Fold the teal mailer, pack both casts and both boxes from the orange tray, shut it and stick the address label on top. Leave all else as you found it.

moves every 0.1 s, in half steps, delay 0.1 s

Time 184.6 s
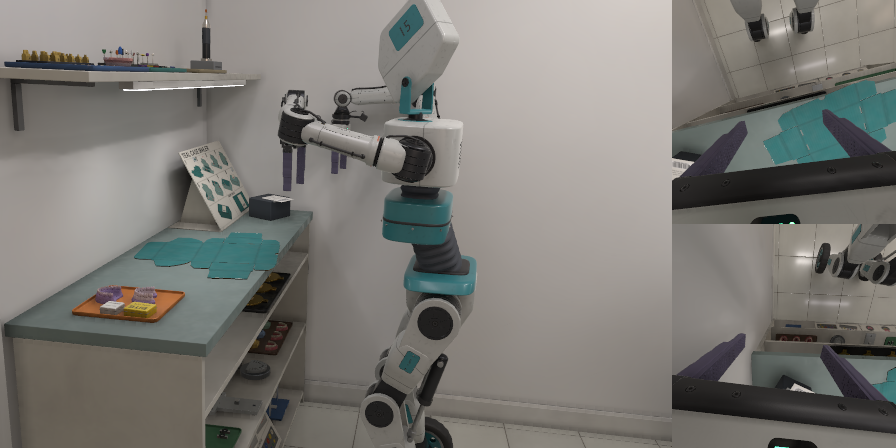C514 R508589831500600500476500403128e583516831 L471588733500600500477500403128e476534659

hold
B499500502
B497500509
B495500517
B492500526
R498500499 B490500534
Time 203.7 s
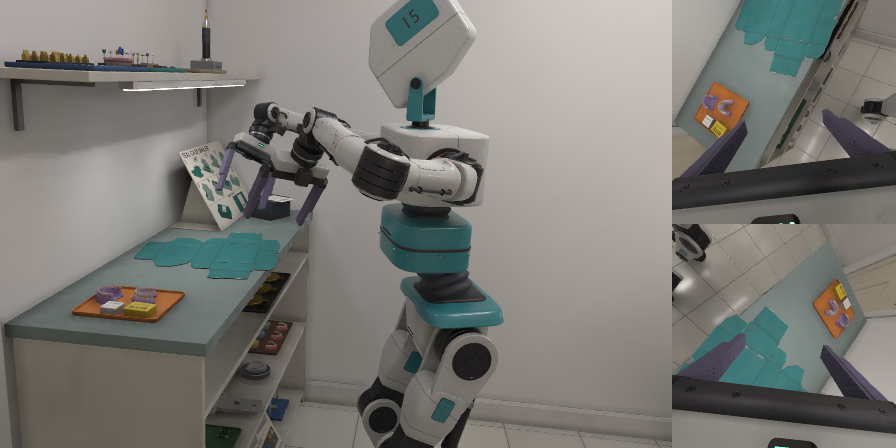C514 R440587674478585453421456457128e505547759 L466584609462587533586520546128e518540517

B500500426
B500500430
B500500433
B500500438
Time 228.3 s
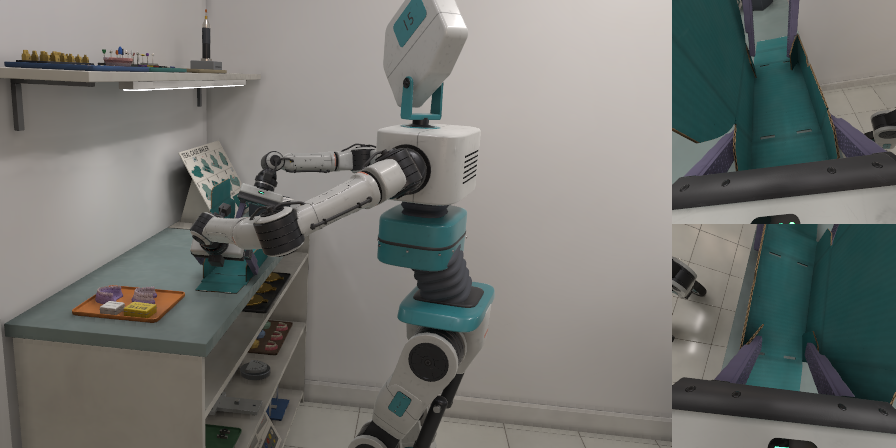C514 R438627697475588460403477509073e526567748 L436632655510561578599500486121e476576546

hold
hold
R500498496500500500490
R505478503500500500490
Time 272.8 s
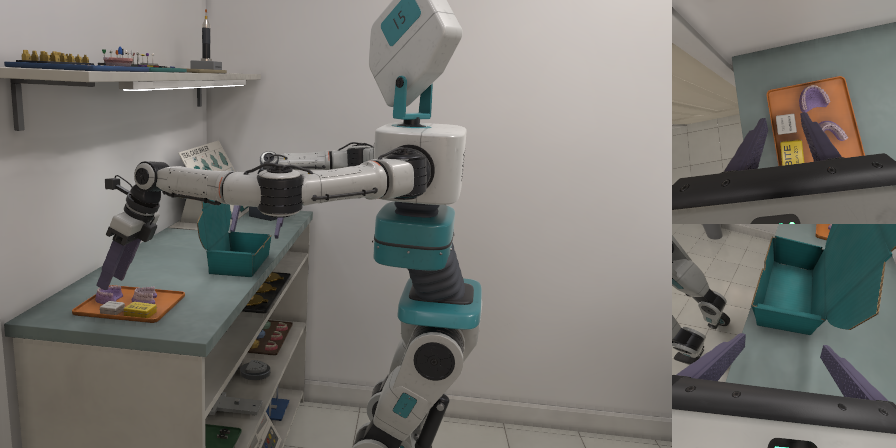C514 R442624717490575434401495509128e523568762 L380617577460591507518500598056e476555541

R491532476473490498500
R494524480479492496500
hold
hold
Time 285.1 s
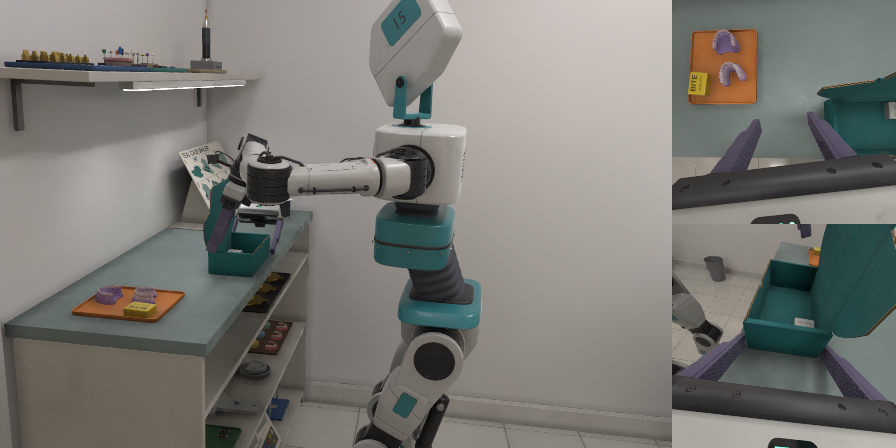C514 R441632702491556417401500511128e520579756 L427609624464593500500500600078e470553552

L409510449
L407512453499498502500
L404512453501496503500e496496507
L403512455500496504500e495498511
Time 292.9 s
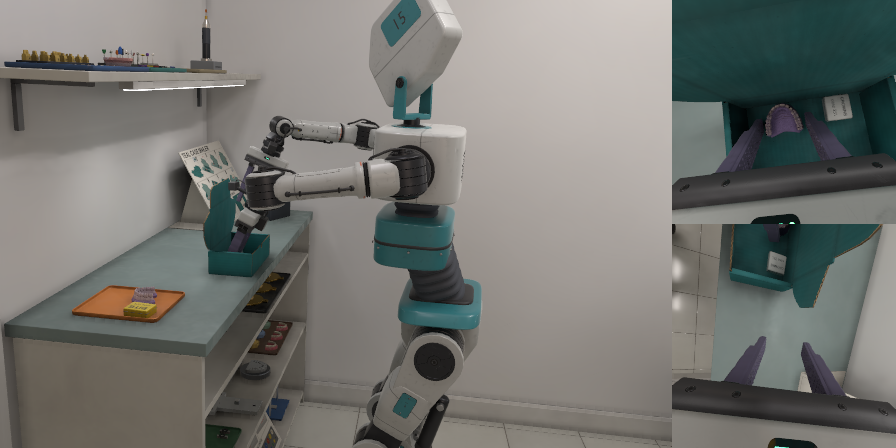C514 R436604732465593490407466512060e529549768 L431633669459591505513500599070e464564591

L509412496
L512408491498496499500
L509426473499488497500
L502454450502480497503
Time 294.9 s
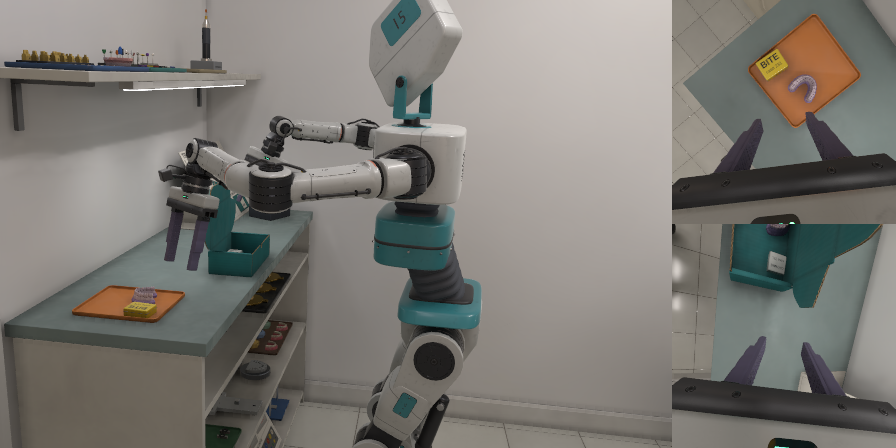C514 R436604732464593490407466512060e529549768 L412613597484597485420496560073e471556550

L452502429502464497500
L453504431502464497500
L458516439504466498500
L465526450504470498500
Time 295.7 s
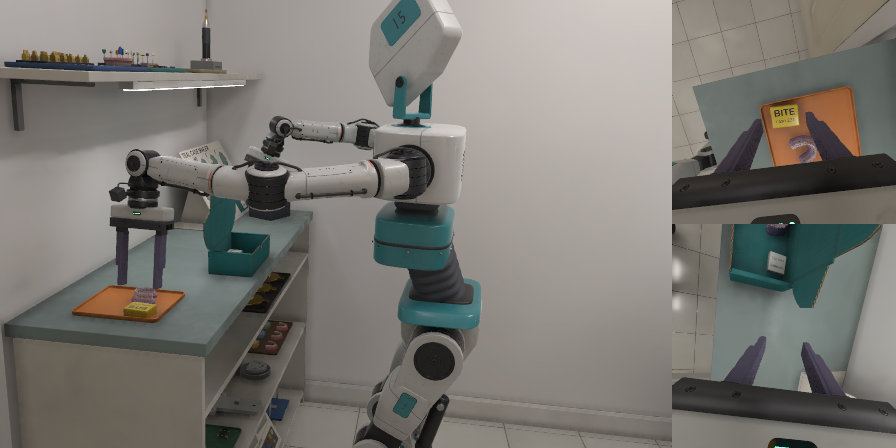C514 R436604732465593490407466512060e529549768 L397618575498599485402501521073e468556556

L498500499
hold
L499504502
L497524501500498500500
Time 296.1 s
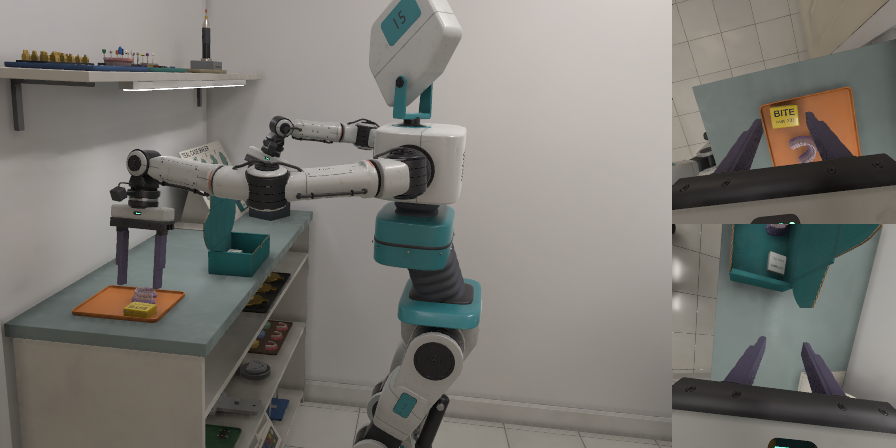C514 R436604732465593490407466512060e529549768 L397618575497599485402500521073e468556556

L496546500
L497552501
L499548502
L500536500
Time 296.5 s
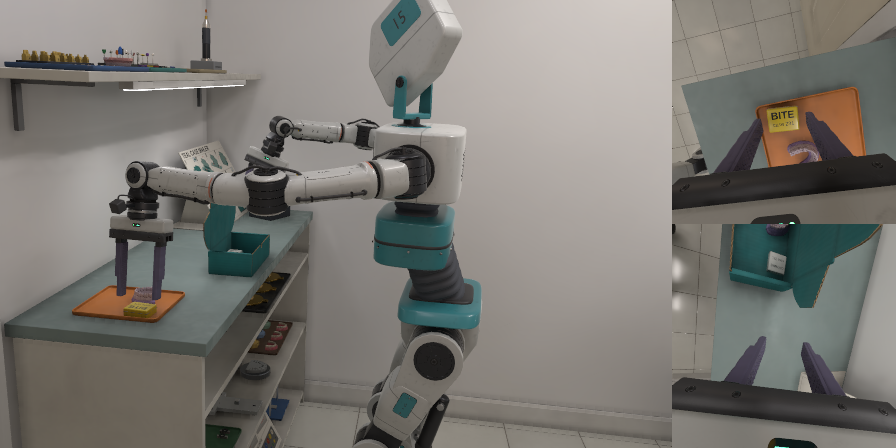C514 R436604732465593490407466512060e529549768 L396626575497599485402500520073e468559557

L501524498
L500512500
hold
hold
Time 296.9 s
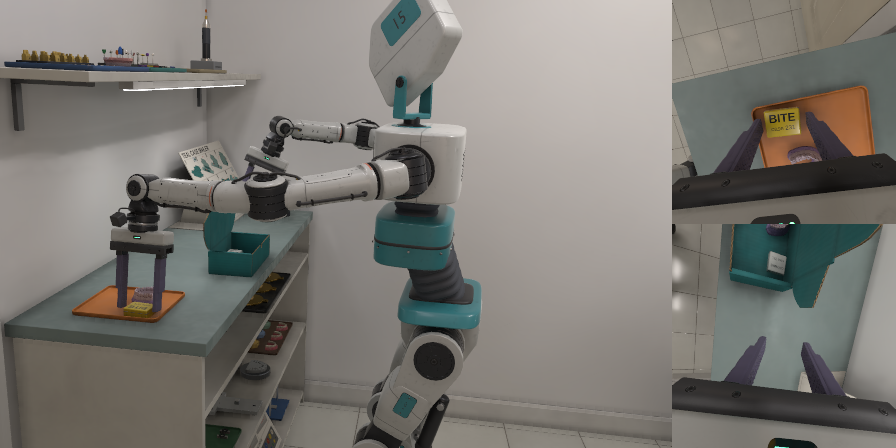C514 R436604732465593490407466512060e529549768 L396632575497599485402500520073e468562558

L500500500500500500460
L500500500500500500460
L500500500500500500460
hold
L500500500500500500460
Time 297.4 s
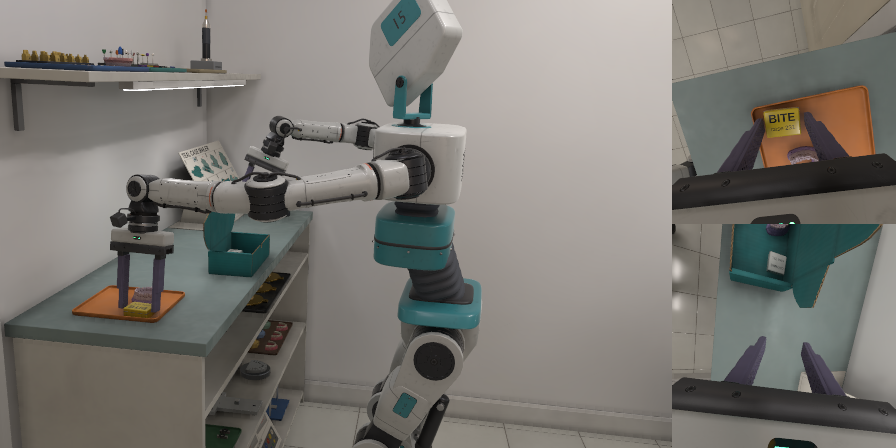C514 R436604732465593490407466512060e529549768 L396632575497599485402500520058e468562558

L500500500500500500490
L500500500500500500490
L500500500500500500490
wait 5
L500484500
L500464500
L504436505500506500500
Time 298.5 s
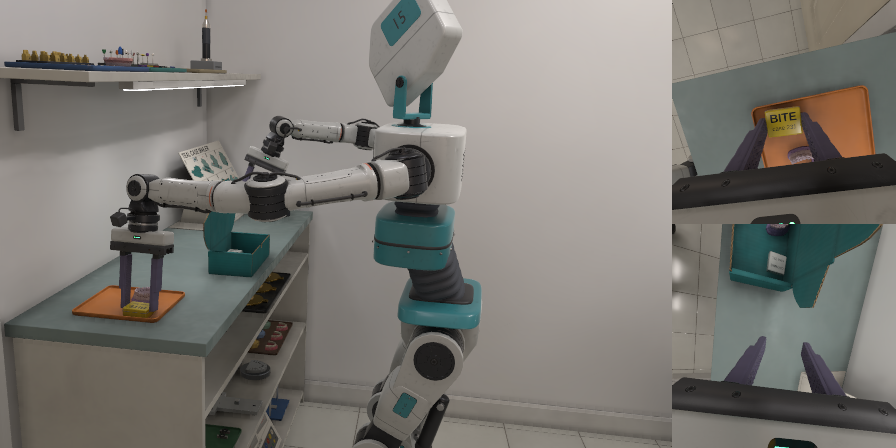C514 R436604732465593490407466512060e529549768 L396632575497599485402500520057e468561557

L509420512500514500500
L522434532500522500500
L534462551501528498500
L545482565499534497500
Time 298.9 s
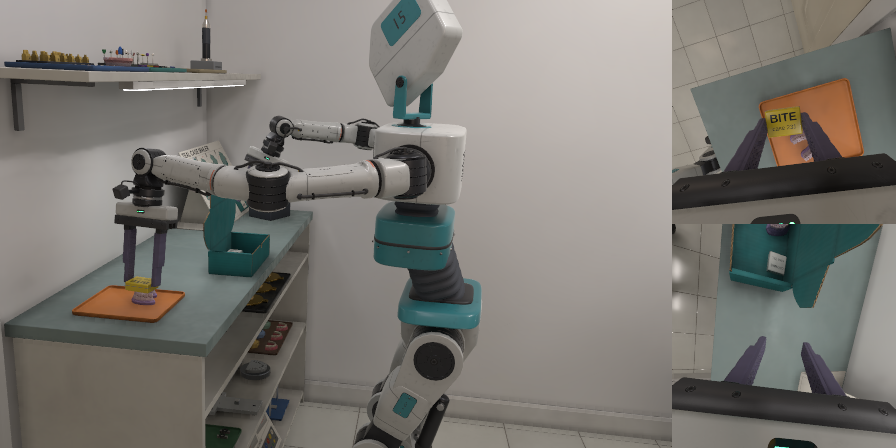C514 R436604732465593490407466512060e529549768 L399616578495599485404499529057e469556554

L550492572499538497500
L552498576501538498500
L552498576501538498500
L552496576501538498500e496494507
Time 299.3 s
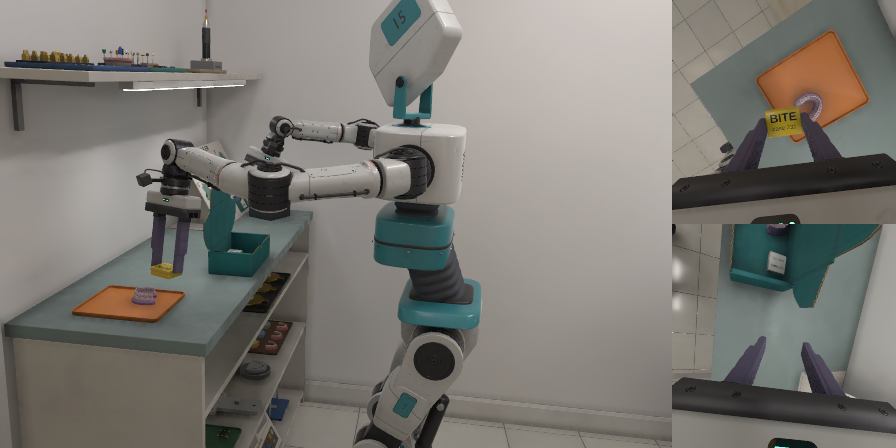C514 R436604732465593490407466512060e529549768 L409614593491599487416500554057e470556552

L552496576501538498500
L552496576501538498500
L551496578500538500500
L550498580500538500500
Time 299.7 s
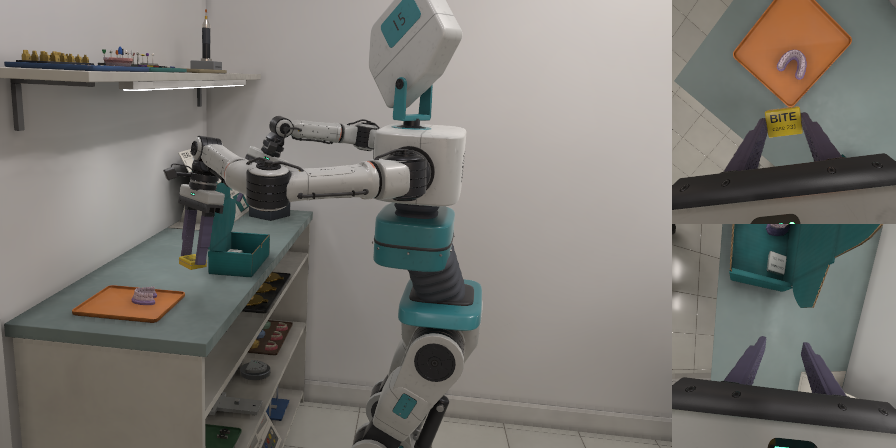C514 R436604732465593490407466512060e529549768 L420613610488599490435500576057e469555554

L547498580501538498500
L541498586501538498500
L534498591501538498500
L529500595500538500500
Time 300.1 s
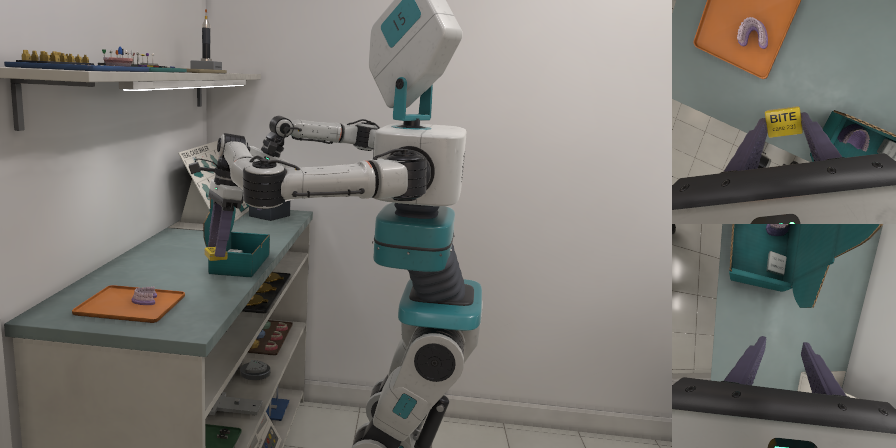C514 R436604732465593490407466512060e529549768 L431612628486599493460500592057e466556563

L528500597502538501500
L528500597502538501500
L529500595502538501500
L529502595500538500500
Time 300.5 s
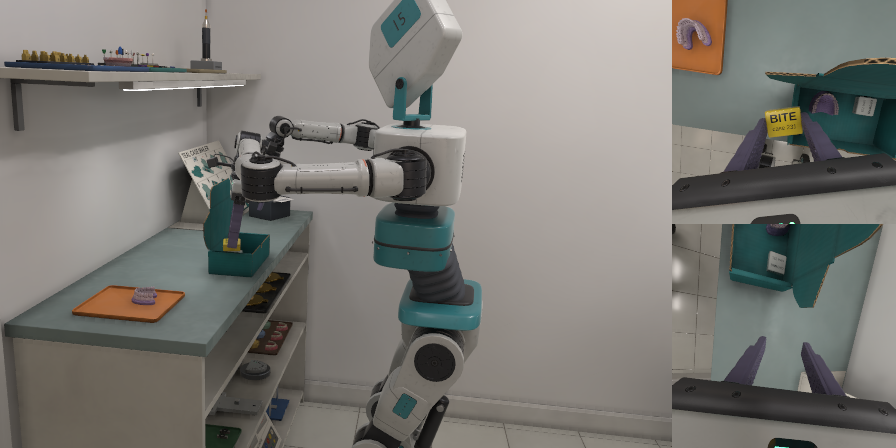C514 R436604732465593490407466512060e529549768 L437612649485599498488501599057e463556578

L528502589500536500500
L518500555503522499500
L505498519
hold
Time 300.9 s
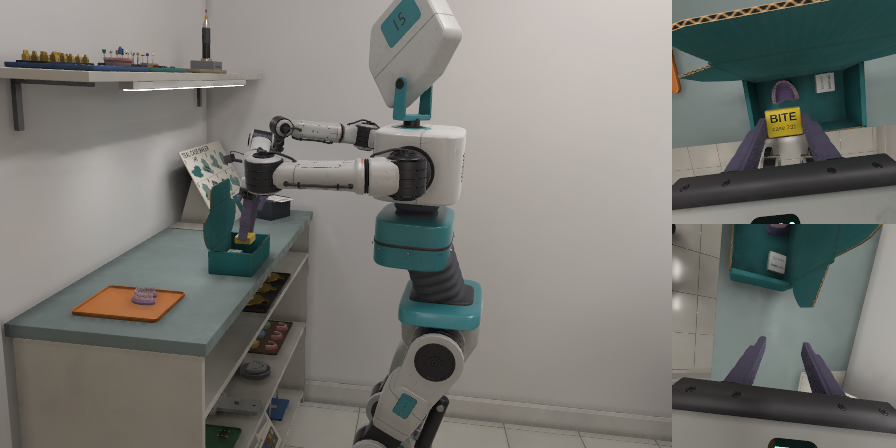C514 R436604732465593490407466512060e529549768 L443613666485599501512501599057e463555592

hold
hold
hold
L501544498
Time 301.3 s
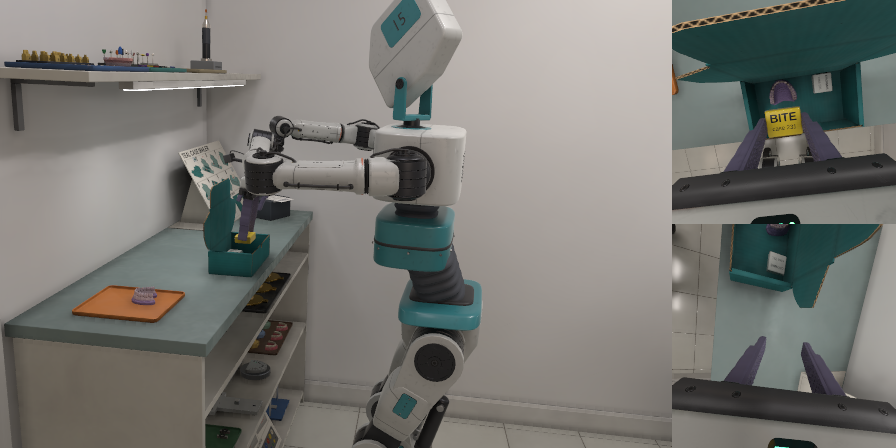C514 R436604732465593490407466512060e529549768 L443612667485599502512500599057e463555591

L504584498
L503584499
L502560501
L502540501
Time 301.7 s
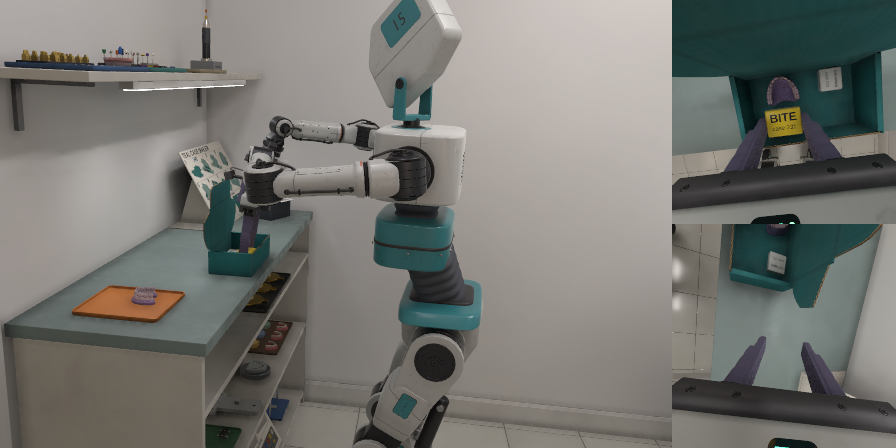C514 R436604732465593490407466512060e529549768 L443626666485599502512500599057e464562591

L500526500499500502510
L500514500500500500506
L500504500500500500500
hold
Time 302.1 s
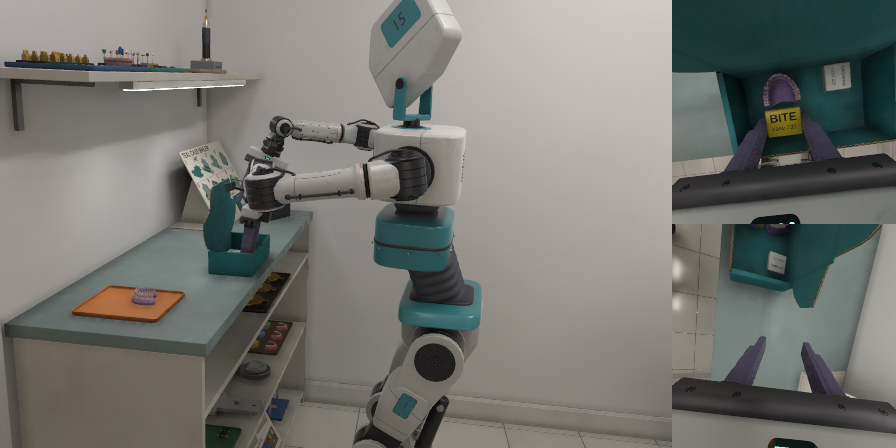C514 R436604732465593490407466512060e529549768 L443632667485599502512500599057e464565591

hold
hold
hold
hold
L500470500
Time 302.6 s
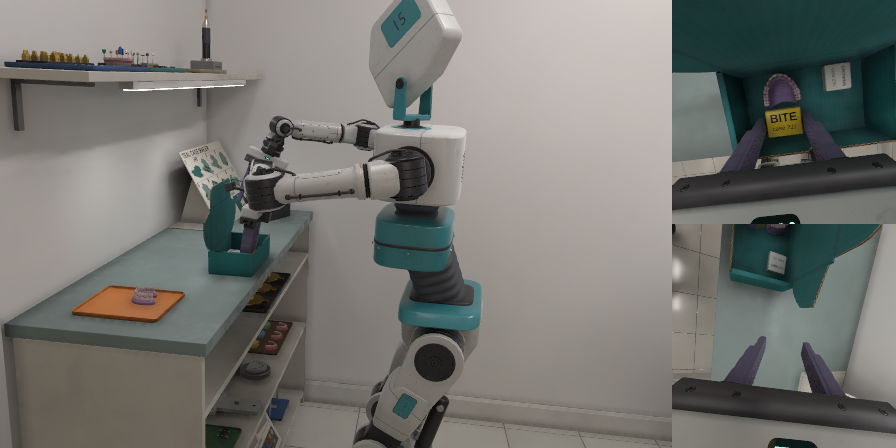C514 R436604732465593490407466512060e529549768 L443632666485599502512500599063e464565591

L500436500
L497412498
L494408491
L488426469500496500500
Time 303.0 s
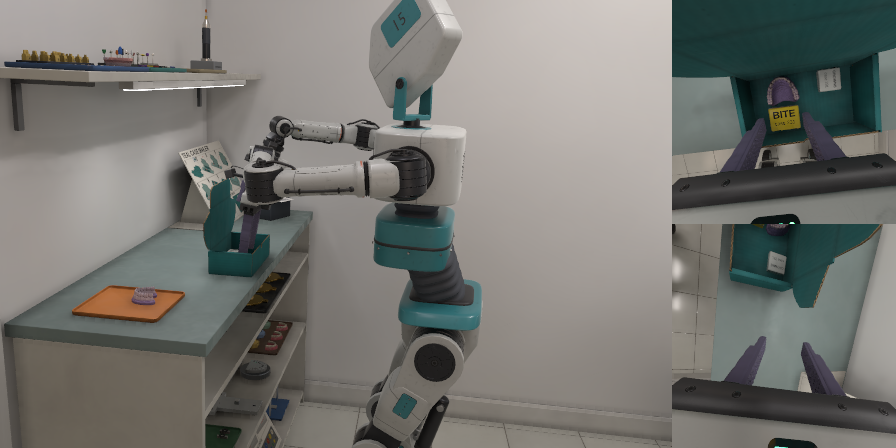C514 R436604732465593490407466512060e529549768 L443620666484599502512500599063e463559591

L482454445500492500518
L474484419498488499500
L470502402498486499500
L470510395500486500500
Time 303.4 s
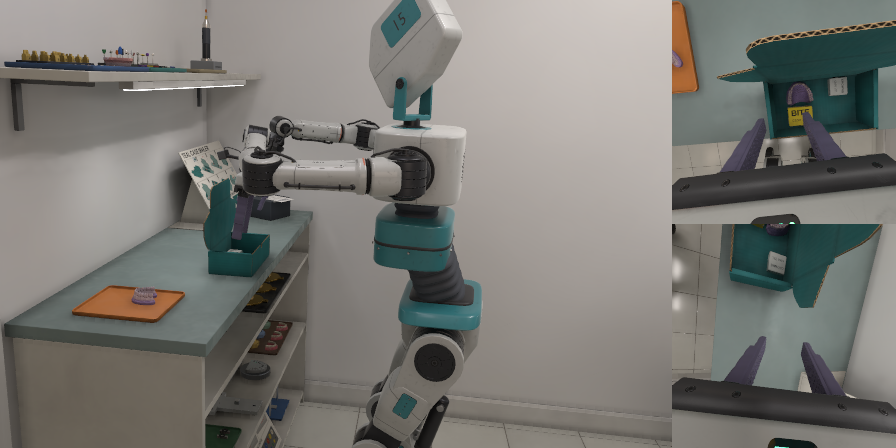C514 R436604732465593490407466512060e529549768 L440609658484599502508500600063e463554581

L468512394500486500500
L466512398498486499500
L460510403498488499500
L445508413500490500500
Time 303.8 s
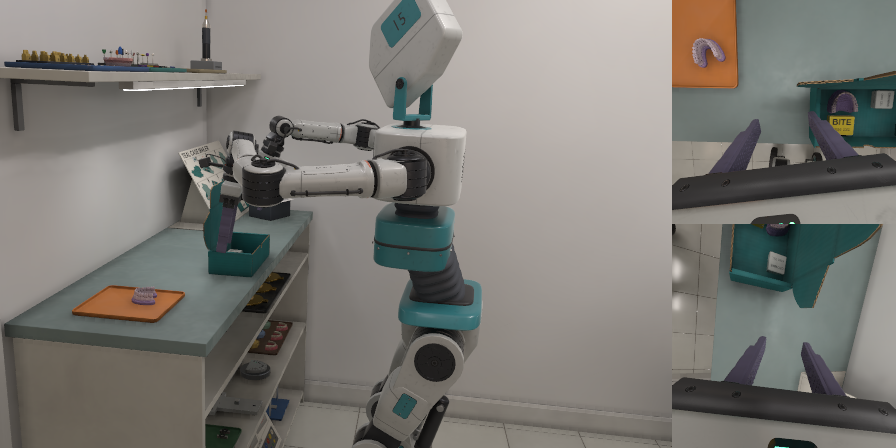C514 R436604732464593490407466512060e529549768 L432611632484599499496500600081e466556562

L431506421500490500500
L420506428498492499500
L414506434498494499500
L413506435499494502500
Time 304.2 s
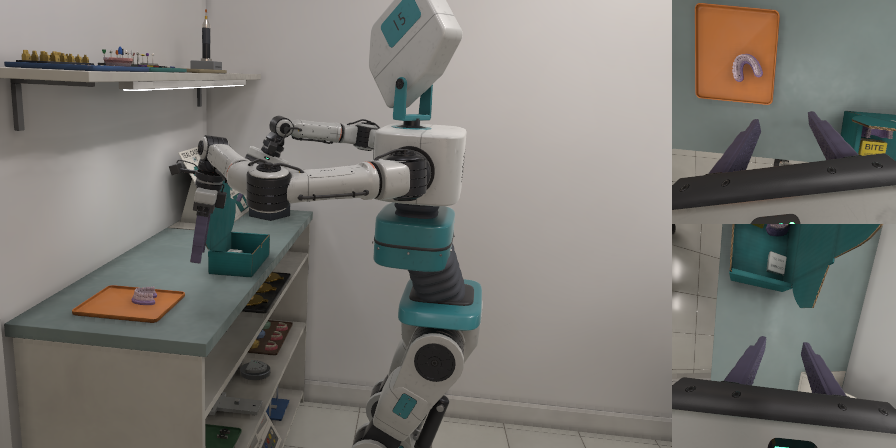C514 R436604732464593490407466512060e529549768 L418613614485599498489500599081e469556554

L415506436501494503500
L424518444499494502500
L438528455499494502500
L463522475
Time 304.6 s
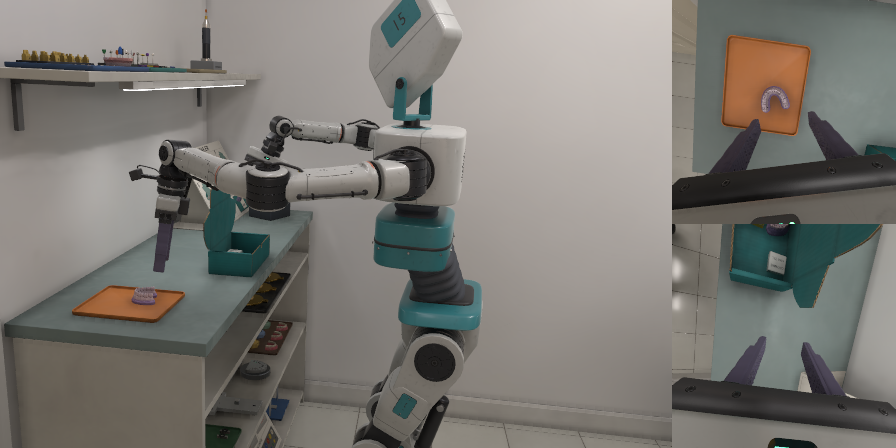C514 R436604732464593490407466512060e529549768 L401615602485599498485500599081e468556556

hold
hold
hold
L496524500
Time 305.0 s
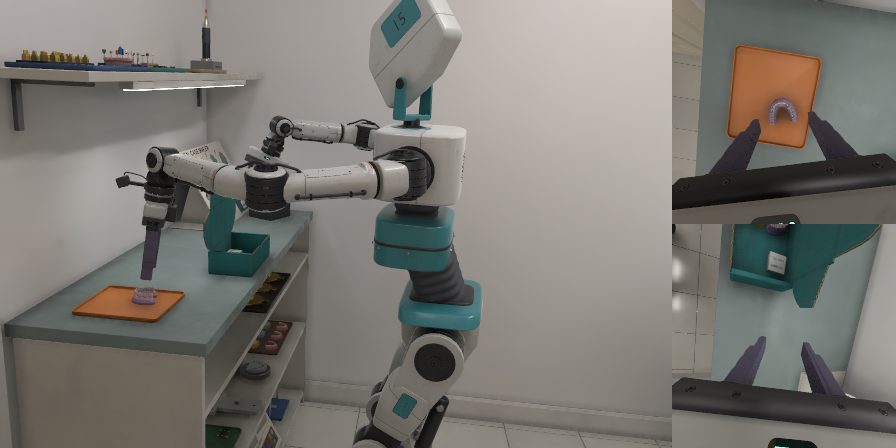C514 R436604732464593490407466512060e529549768 L395618597485599497483500599081e468557558

L494548499500498500500
L496554500
L497548501
L499536502
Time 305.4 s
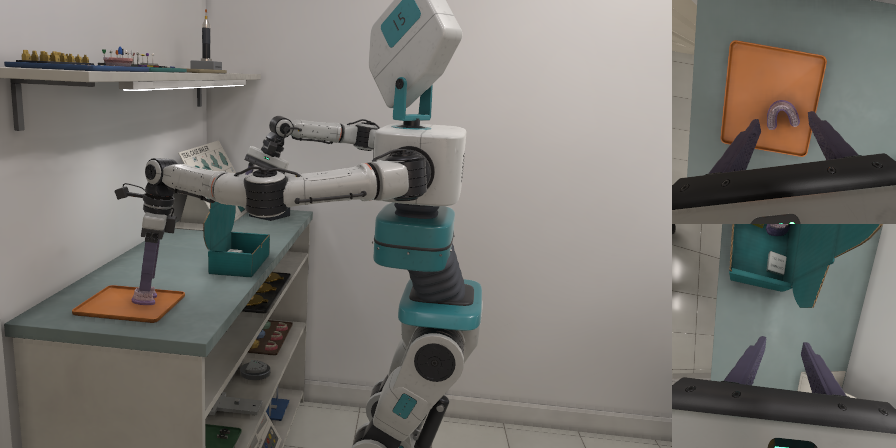C514 R436604732465593490407466512060e529549768 L394626597485599497482500598081e468560559

L500524500
L500510500
hold
hold
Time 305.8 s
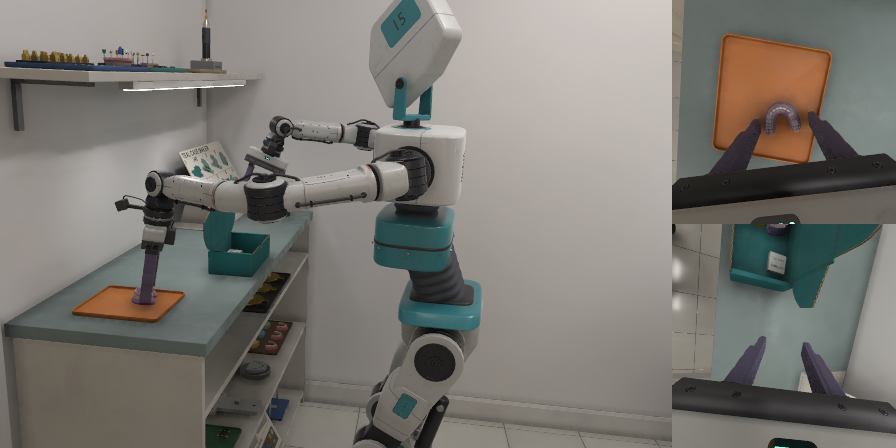C514 R436604732465593490407466512060e529549768 L394632597485599497482500598081e468563559

L500500500500500500460
L500500500500500500460
L500500500500500500460
L500500500500500500460
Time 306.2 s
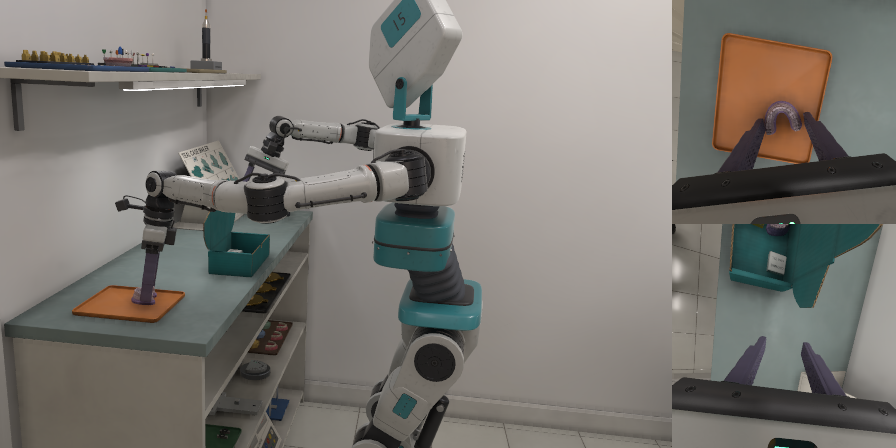C514 R436604732465593490407466512060e529549768 L394632597485599497482500598060e468563559

L500504500500500500490
L500508500500500500490
L500508500500500500490
L500508500500500500490
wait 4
L500492500
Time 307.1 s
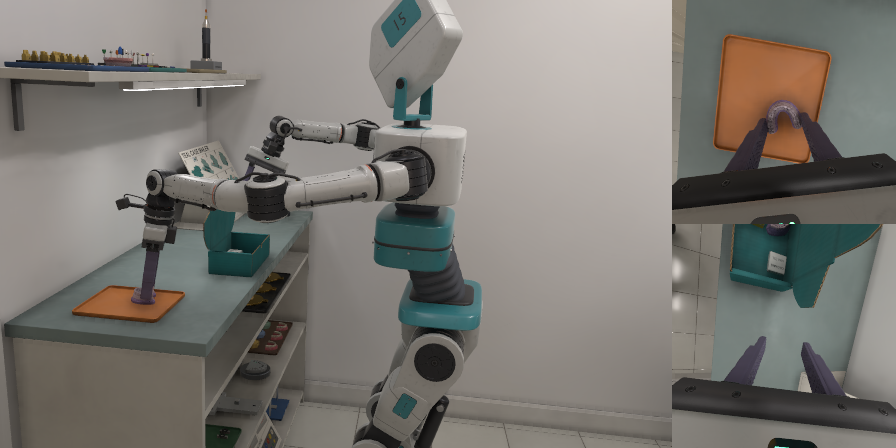C514 R436604732464593490407466512060e529549768 L394631597484599497482500598056e468563559

L502472501
L506442506500500500490
L514418511500502500490e501460491
L537430527500504500490e501466487
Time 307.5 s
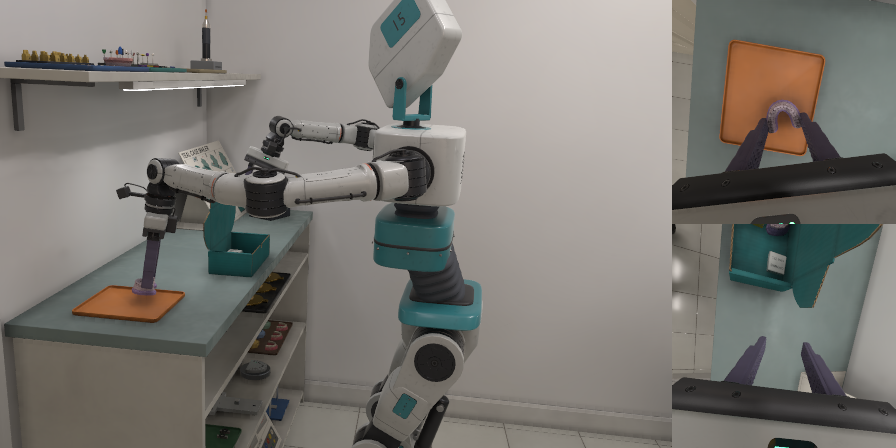C514 R436604732465593490407466512060e529549768 L395625598484599497482500598054e468560558

L560460544500504500500e508484479
L576482556498506499500e509498482
L585488564501506498500e503498490
L590496567499506497500
